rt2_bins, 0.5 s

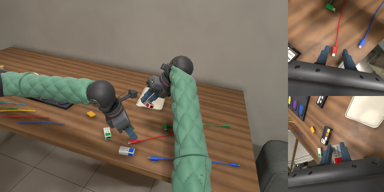R 882 -231 110, -9 57 -81, 75 -50 -44, 24. L 731 -254 55, 37 -34 -87, -68 -73 0, 40. Camera 227 -550 564, 76 39 -51, 48 -87 5

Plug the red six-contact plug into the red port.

0 128 128 128 128 128 128 255 134 122 100 128 128 128 162
